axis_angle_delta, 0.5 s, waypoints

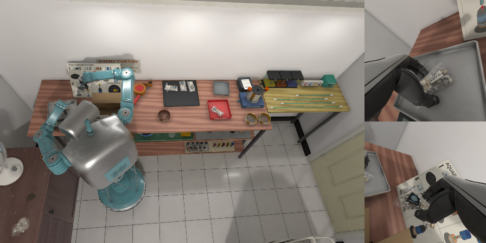R 570 -229 211, 0 0 -100, 100 -3 0, 20, tips 16 26 124, 22 61 125, 4 61 126. L 612 5 50, 0 -1 -100, -99 -14 0, 60, tips 15 -9 125, 21 -84 126, 4 -84 125. Base. Camera -669 134 1734, 29 -40 -87, -70 -70 10

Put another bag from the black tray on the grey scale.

right position: 0.0 0.0 0.0; gripper: 0.5; thumb: 0.0 0.8 -0.1; index: 0.0 -0.5 -0.1; middle: 0.0 -0.4 -0.1
left position: -1.5 -0.2 3.8; gripper: 7.0; thumb: 0.0 0.5 0.0; index: 0.0 -0.5 0.0; middle: 0.0 -0.5 0.0
